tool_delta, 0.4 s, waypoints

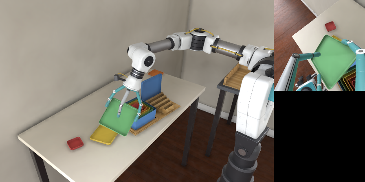R -80 656 842, -39 89 -23, 22 33 92, 107, tips 0 -2 198, 78 45 199, -77 44 199. Base. Camera 844, 0 53 85, 100 -1 0

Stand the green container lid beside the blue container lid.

R474595421466498452485t500500500i486497503m515498503 B500500500
